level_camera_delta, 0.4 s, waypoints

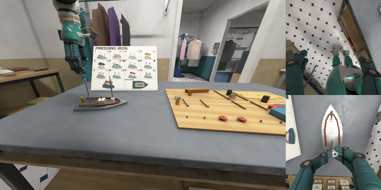R -241 54 386, 2 100 -5, 8 -5 -100, 4, tips 0 -10 145, 12 11 147, -12 11 146. L -277 -95 -71, 0 100 0, 62 0 78, 126, tips 0 75 145, 12 -74 147, -12 -74 147. Base. Head -52 23. Camera 212, 0 39 92, 100 0 0

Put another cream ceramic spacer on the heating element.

R505508501500500501496t500510495i500491497m500492497 B500500500 E501500
